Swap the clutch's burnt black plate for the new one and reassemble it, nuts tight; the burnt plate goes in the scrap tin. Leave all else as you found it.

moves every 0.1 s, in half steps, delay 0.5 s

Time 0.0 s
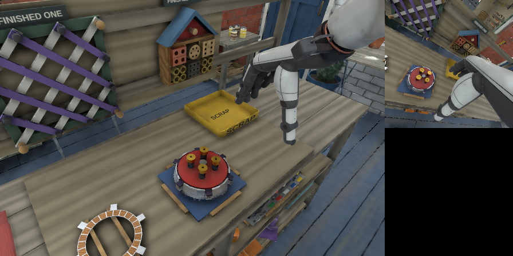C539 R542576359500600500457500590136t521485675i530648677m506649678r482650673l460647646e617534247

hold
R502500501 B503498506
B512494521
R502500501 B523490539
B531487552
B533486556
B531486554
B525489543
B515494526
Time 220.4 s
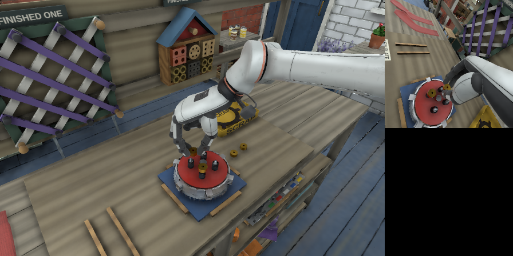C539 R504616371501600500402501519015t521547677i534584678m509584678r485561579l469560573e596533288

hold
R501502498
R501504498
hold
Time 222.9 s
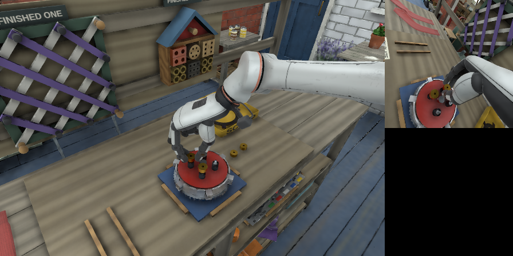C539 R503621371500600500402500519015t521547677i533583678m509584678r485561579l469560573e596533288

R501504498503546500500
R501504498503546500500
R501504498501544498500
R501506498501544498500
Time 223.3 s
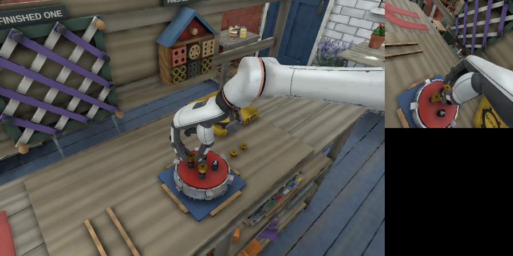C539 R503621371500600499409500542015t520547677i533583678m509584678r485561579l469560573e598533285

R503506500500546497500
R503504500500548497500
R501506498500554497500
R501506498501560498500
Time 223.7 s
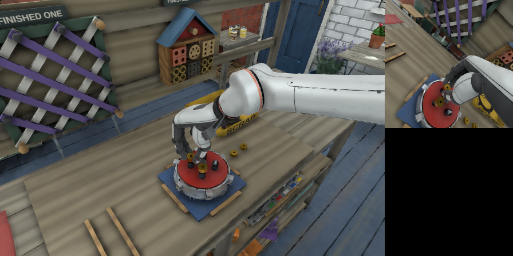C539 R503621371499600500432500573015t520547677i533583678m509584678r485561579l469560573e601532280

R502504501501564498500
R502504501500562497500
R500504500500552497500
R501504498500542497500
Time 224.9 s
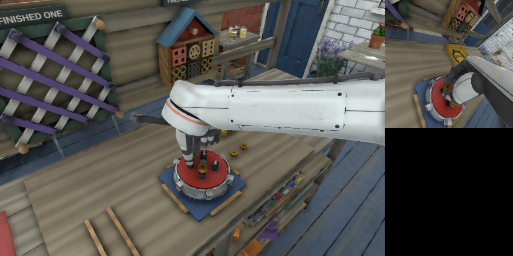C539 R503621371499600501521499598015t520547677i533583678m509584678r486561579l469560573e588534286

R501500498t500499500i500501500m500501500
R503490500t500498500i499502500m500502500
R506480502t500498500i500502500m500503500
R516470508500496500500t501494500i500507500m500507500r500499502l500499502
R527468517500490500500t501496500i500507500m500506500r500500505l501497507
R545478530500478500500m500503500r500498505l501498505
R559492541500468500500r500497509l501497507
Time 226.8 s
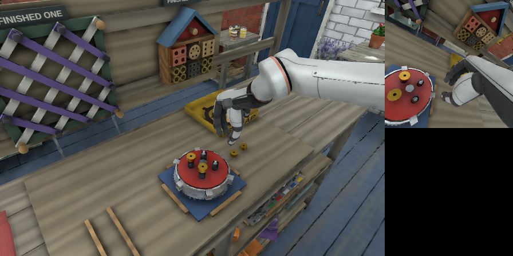C539 R532619392501600499460501591030t521541677i534593678m509592678r486558593l470556585e603532278

R509530505500496500500
R504522501
R501514498
R501504498
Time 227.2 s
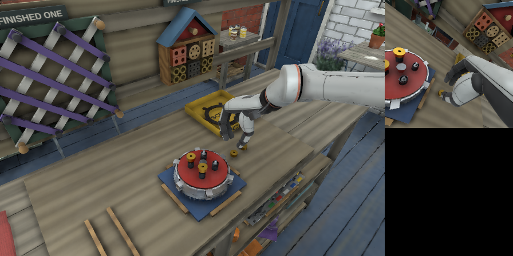C539 R540629397500600500440500580030t521541677i534593678m509592678r486558593l470556585e601533283

R501500498
hold
hold
R501506498
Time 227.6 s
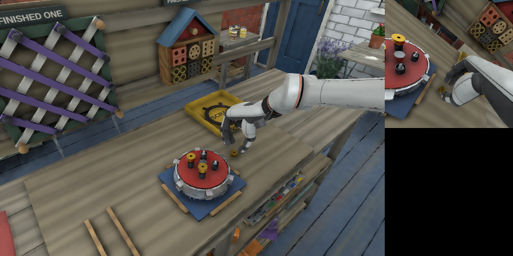C539 R542637399500600500437500577030t521541677i534593678m509592678r486558593l470556585e600533287

R503516497
R503524497
R501526498
R501522498
R500514497
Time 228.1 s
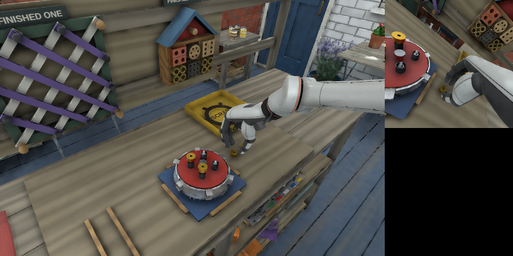C539 R542637399500600500437500577030t521541677i534593678m509592678r486558593l470556585e600533287

R501506498
hold
hold
hold
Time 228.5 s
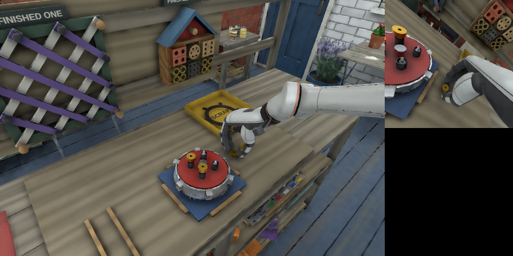C539 R542643398500600500437500577030t521541677i534593678m509592678r486558593l470556585e599533289

Rt500506500i500496500m500495500
hold
Rt500507499i500496500m500494499
Rt500508499i500495500m500494500
Rt500507499m500495500
R500500500t500501499i500495500m500499500
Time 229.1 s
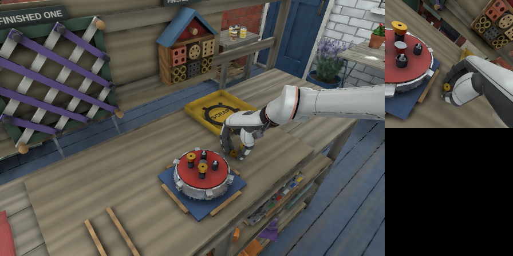C539 R542644398500600500437500578030t522541677i534592678m509592678r486558593l470556585e599533290

Rt500506498i500499499m500499499
Rt501514496i499496498m500495497r500500497l500500497
Rt502522493i498493497m499492496r500500496l501500496
Ri498491497m499491496r500500496l501501496
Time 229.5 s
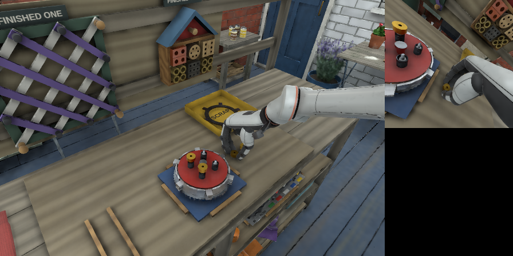C539 R542644398500600500437500577020t522545677i534587678m509585678r486558593l470556585e599533289

Rr500500496l501501496
Rr500500496l501501496
Rr500501496
Rt501518495r500501496l500501497
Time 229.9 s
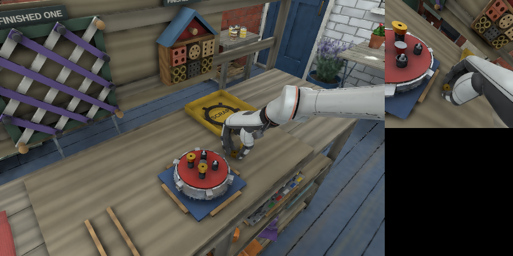C539 R542644398500600500437500577018t521546677i534586678m509584678r486557593l470556584e599533290

hold
Rr499501496l500501497
hold
R501494498r499501497l500501498
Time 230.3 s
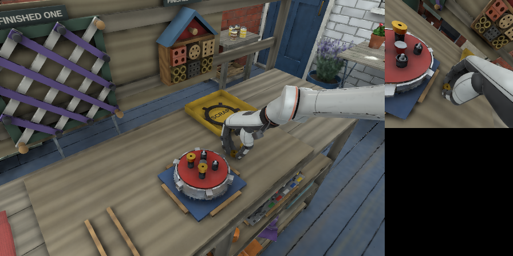C539 R542644398500600500437500578015t522548676i533586678m508584677r486557586l470557578e599533290

R501482498
R500466497500496500500r500502498l500501499
R498452496500492500500
R493438489500482500500
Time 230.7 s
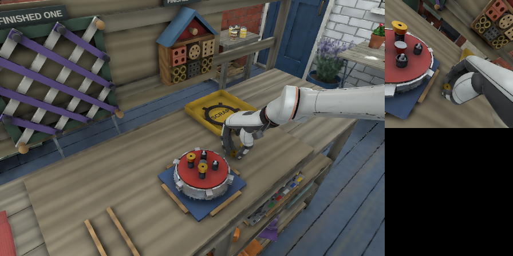C539 R542644398500600500437500577015t522548676i533586678m508584677r486559582l470558574e599533289

R487428479500472500500
R479424469499464502500
R474424460499460502500
R467432452497458500500
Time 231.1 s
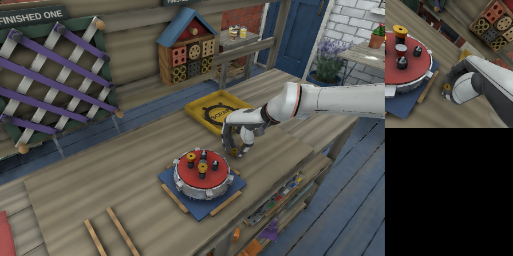C539 R542639398500600500435500576015t522548676i533586678m508584677r486560580l469559573e600533287

R462444445497458500500
R460464441497460500500
R459484440497464500500t500518494i499490497
R460498441496470502500
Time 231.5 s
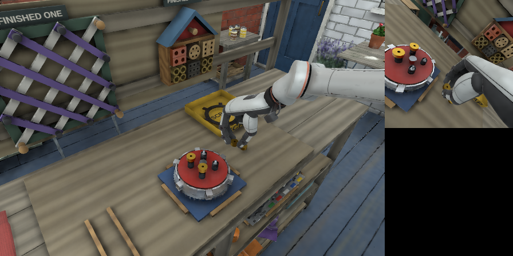C539 R538624393500600501420499560015t522548676i533586678m508584677r486560579l469559572e602532282

R465504448496478502500
R472510459499486502500
R480516471499492502500
R488516480
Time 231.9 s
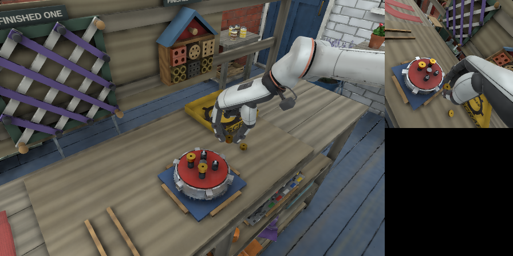C539 R530613381501600501406500533015t522548676i533586678m508584677r486560579l469559572e602532280

R495514491
R500510497
hold
R501500498
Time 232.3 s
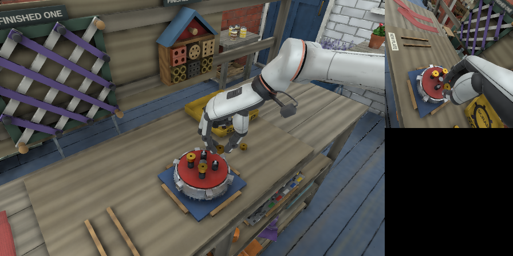C539 R523615371500600501402500519015t521548676i534585678m508584677r486560579l469559572e603532279

hold
hold
hold
R500500500
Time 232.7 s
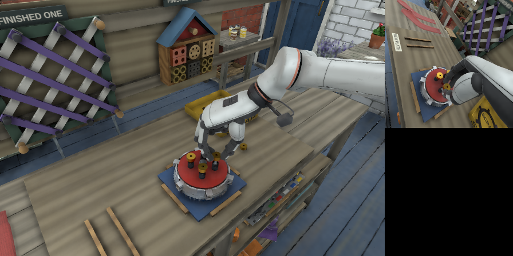C539 R521618369500600500402500518015t521548676i534585678m508584677r486560579l469559572e602532279

R500502500
R501502498
R501502498
R501502498
hold
R502502501
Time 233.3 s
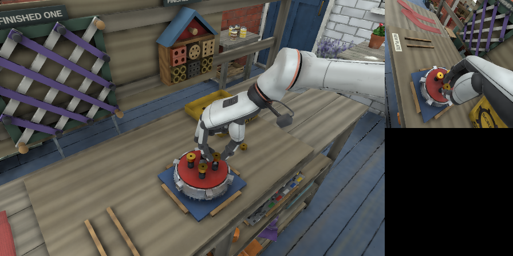C539 R521618369500600500402500518015t521548676i534585678m508584677r486560579l469559572e602532279

R502502501
R503502500
R501502498
R501504498
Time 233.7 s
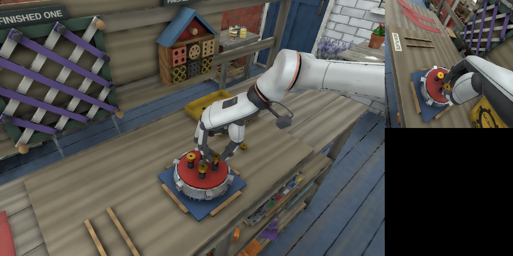C539 R521619369500600500402500518015t521548676i534585678m508584677r486560579l469559572e602532279

R500508500
R500506500
R501502498
R501498498
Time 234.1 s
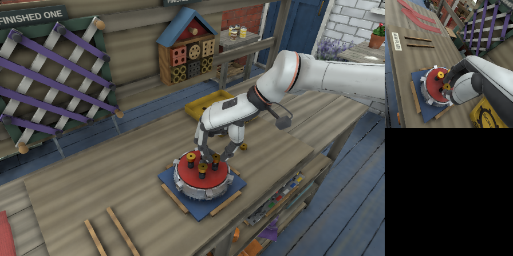C539 R521619369500600500402500518015t521548676i534585678m508584677r486560579l469559572e602532280

hold
hold
hold
hold
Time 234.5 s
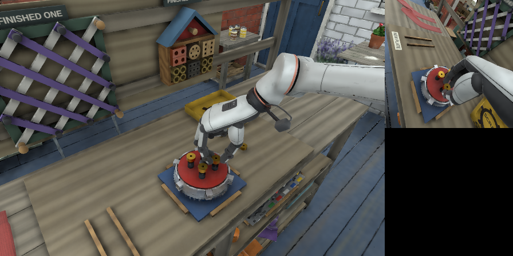C539 R521621369500600500402500518015t521548676i534585677m508584677r486560579l469559572e602532280

hold
R501500498500514500500
R501500498500532500500
R501500498500542500500
R501502498501548498500
R501502498501550498500
R501502498501548498500
R501502498501544498500
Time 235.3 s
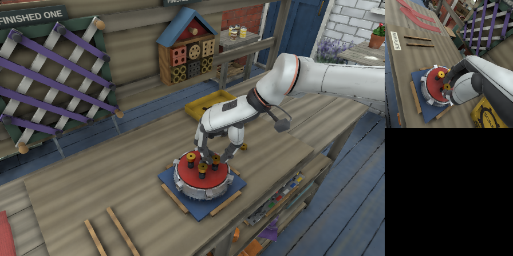C539 R521621369500600500403500526015t521548676i534585677m508584677r486560579l469559572e604532277

R500502497501542498500
R500502497501542498500
R501502498501544498500
R501502498501544498500t503518495i497491497
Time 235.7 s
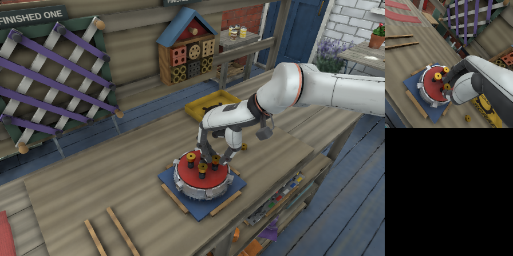C539 R521621369500600499419500558015t521548676i534585677m508584677r486560579l469559572e608533271

R501502498501546498500
R501502498501550498500
R501502498501556498500
R498502499501562498500
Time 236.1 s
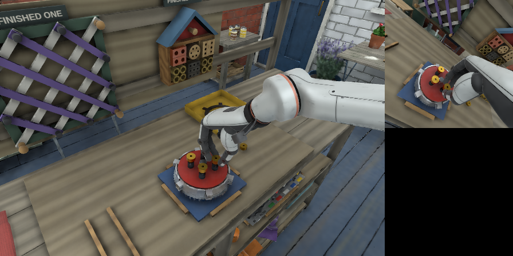C539 R521621369500600500441500581015t520548676i534585677m508584677r486560579l469559572e611533269

R498502499500558497500
R500502500498548499500
R500502500498534499500
R501502498500522497500
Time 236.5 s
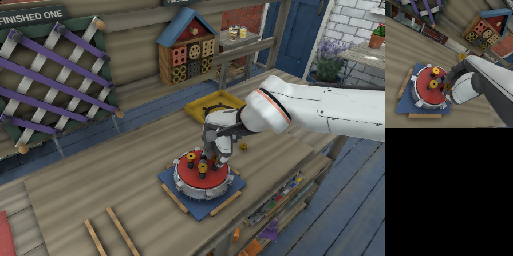C539 R521621368499600500474500597015t521549676i533586678m508584677r486560579l469559572e610533272

R501502498500512497500
hold
hold
Rt501512496i499493497m500493497
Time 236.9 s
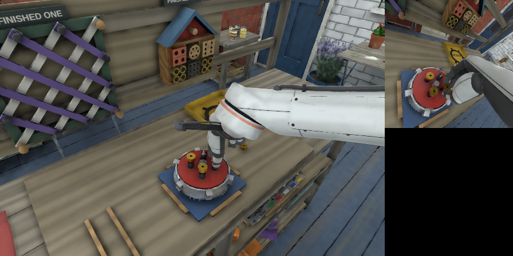C539 R521621368499600501514500599015t521548676i533586678m508584677r486560579l469559572e604532278

R501500498t500504499i500498499m500498499
Rt500499500i500501500m500501500
R501496498t500499500i500501500m500501500
R502488501t500498500i499502500m500502500
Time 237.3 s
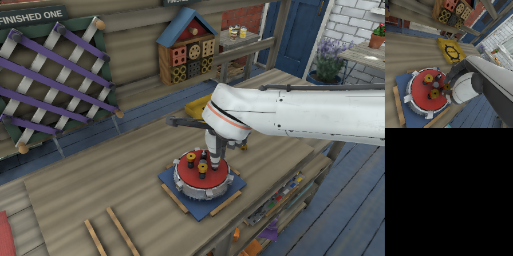C539 R521621368500600501521499598016t521548676i533586677m508584677r486560579l469559572e602532279

R505478504499498502500t500498500i499502500m500502500
R513470513499494502500t500494500i500505500m500505500r500499502l500499502
R524470525500490500500r500499505l501497504
R537480543500480500500i501502500m501504500r500498505l501497508
R546490557500468500500r500498509l501499505
R554500566500460500500l501499503
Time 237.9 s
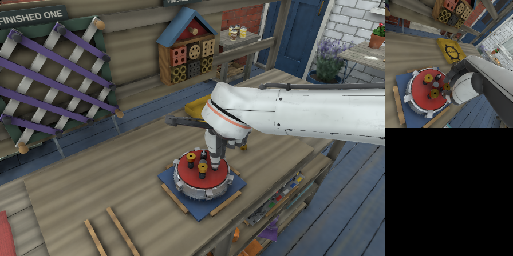C539 R521619368500600500521500598021t521546677i533589678m508587678r486560579l469559572e603532278

R557504569502458501500r500499506l501500502
R554506566502460501500l500500502
R551506561502462501500r500500503l500500502
R546512554503464503500l500500503
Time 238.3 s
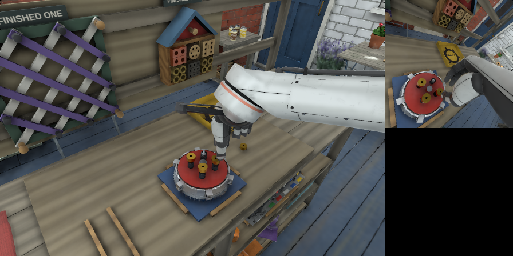C539 R526614375500600500509500600030t521541677i534593678m509592678r486558585l469556578e606532276

R541522547503466503500
R538534545502466501500l501500502
R534544541502466501500
R531550538503468503500
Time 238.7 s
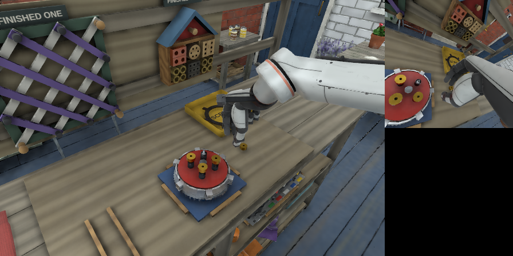C539 R536615388501600499481501598031t521541677i534592678m509592678r486557592l469556581e606532274

R527552530502474501500
R522548524502482501500
R513542513502490501500
R508534506502494501500
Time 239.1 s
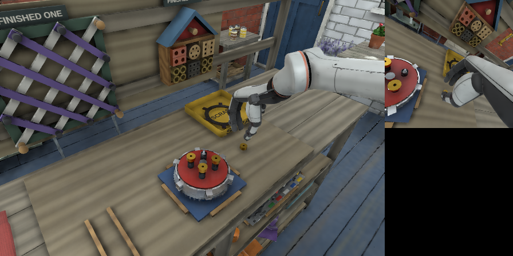C539 R546621400500600499453501588031t521541677i534592678m509592678r486557594l470556584e602532282

R503524503
R502514501500500500500
R501508498
hold
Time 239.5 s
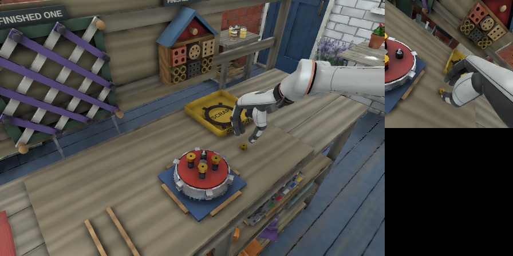C539 R551632406500600500438500578031t521541677i534592678m509592678r486557594l470556584e600533290

hold
hold
hold
R500508500
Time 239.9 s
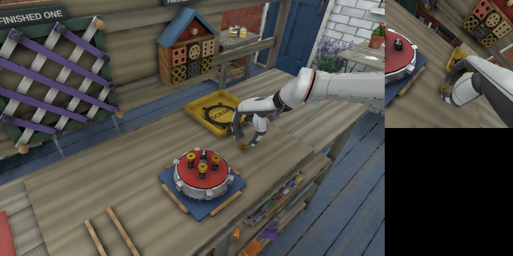C539 R552637407500600500436500577031t521541677i534592678m509592678r486557594l470556584e600534292

R502518501
R502524501
R501524498
R501520498
R501514498
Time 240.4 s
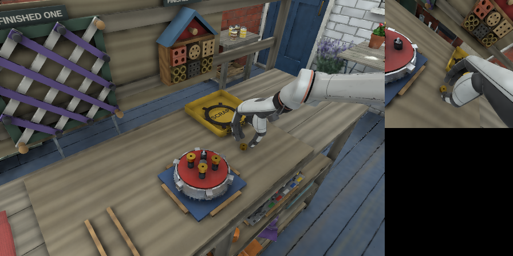C539 R552638407500600500436500577031t521541677i534592678m509592678r486557594l470556584e600534293

R500506500
R500502500
hold
hold
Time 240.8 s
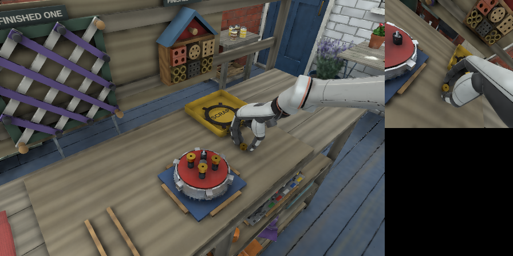C539 R552643407500600500436500577031t521541677i534592678m509592678r486557594l470556584e599534295

R501500498t500505500i500496500m500495500
hold
Rt500505500i500496500m500495500
R500500500t500506499i500496500m500495500
Rt500507499i500496500m500495500
Ri500496500m500495500
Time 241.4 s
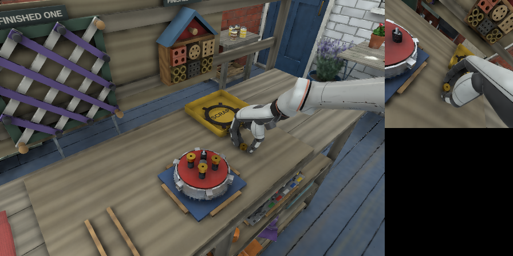C539 R552644408500600500436500577031t521540677i534592678m509592678r486557594l470556584e599534295

Rt500501500i500496500m500495500
Rt501508498i499498499m500498499r500500499l500500499
Rt501516496i498495498m499495497r500500496l500500496
Rt502522493i498493497m499493496l501500496
